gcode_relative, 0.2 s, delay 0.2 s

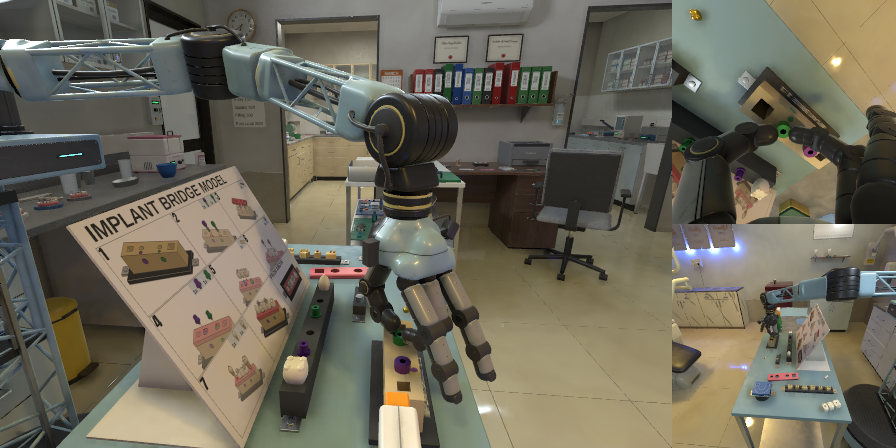R 900 -39 930, 0 0 -100, 73 -68 0, 12, tips 0 -19 157, 30 111 168, 0 16 159, -30 110 167. Camera 917 -481 1224, -23 93 -29, 97 23 -1

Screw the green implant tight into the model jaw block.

G91 G1 X-0.3 Y-0.2 Z0.4 A0.0 B0.0 C3.0 S16.5
M100 (thumb) 0.0 -2.1 0.0
M100 (middle) 0.0 1.9 0.1
